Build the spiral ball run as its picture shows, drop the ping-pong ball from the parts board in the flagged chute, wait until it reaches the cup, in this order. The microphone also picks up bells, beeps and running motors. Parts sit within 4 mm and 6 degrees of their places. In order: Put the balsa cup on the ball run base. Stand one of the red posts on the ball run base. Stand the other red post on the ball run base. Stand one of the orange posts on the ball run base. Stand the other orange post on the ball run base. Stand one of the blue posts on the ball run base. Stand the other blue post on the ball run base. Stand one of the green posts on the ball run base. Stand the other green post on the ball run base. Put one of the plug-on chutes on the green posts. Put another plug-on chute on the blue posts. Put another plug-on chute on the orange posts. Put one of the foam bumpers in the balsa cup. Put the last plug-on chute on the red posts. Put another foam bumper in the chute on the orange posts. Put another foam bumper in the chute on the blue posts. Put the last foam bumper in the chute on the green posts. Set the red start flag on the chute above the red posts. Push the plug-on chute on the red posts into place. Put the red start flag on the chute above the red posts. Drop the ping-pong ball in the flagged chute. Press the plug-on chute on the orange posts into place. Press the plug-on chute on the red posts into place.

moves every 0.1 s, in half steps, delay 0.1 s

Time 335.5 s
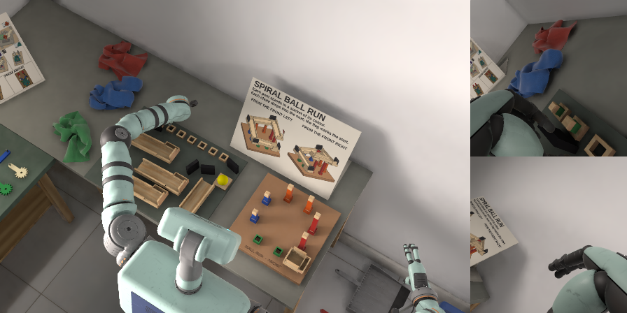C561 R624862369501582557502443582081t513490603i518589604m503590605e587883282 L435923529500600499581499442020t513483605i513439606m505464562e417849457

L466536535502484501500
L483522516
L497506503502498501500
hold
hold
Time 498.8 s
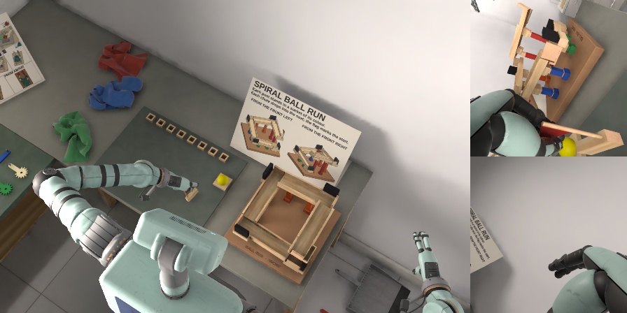C561 R624840369501582558501442582081t513490603i518589604m503590605e586853276 L466917453532588535407523528000t512462603i518457606m503454605e369852422

L498512499
L498510499
L498508499
L498508499
L498506499
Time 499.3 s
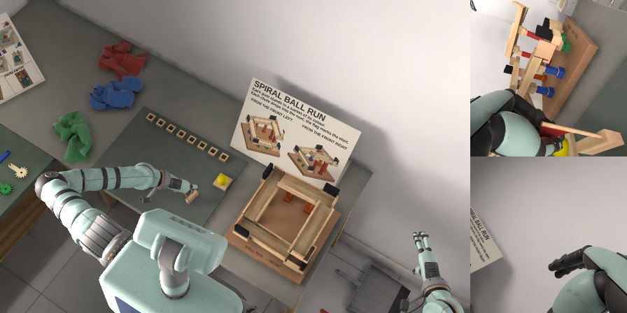C561 R624840369501582558501442582081t513490603i518589604m503590605e586853276 L466921454532588535407523528000t512462603i518457606m503454605e370855421

hold
L499500498
hold
hold
hold
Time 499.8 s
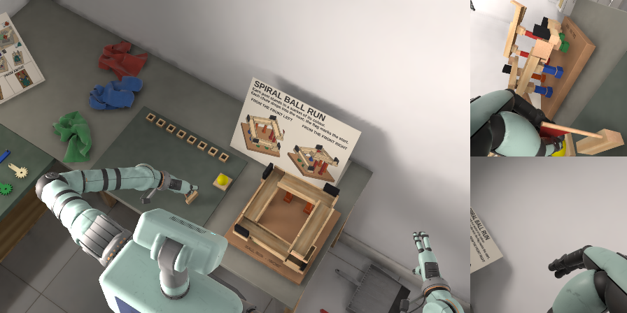C561 R624840369501582558501442582081t513490603i518589604m503590605e586853276 L466921453532588535407523528000t512462603i518457606m503454605e370856421

hold
hold
hold
L498498499
L498500499
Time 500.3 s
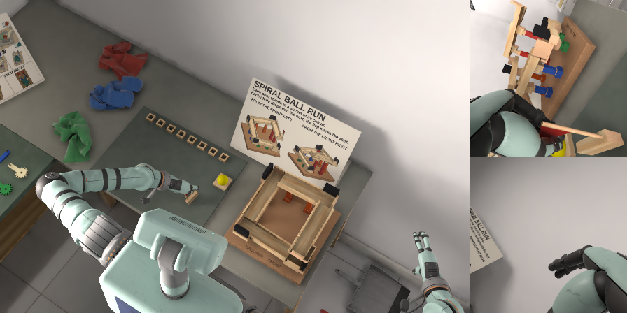C561 R624840369501582558501442582081t513490603i518589604m503590605e586853276 L466921454532588535407523528000t512462603i518457606m503454605e370856421

L500502500
L500504500
L500506500
L500506500
L501506502
